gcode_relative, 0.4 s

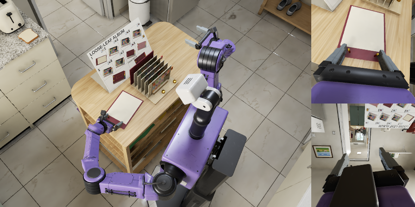R 301 -540 391, 94 -24 -23, 20 96 -20, 94. L 528 -27 25, -2 -77 -64, -100 2 1, 94. Base. Camera 19 495 1453, 21 -45 -87, -88 -47 3

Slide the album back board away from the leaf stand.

T2 G91 G1 X-0.5 Y-1.1 Z-0.3 A0.0 B0.0 C0.0 S77.0
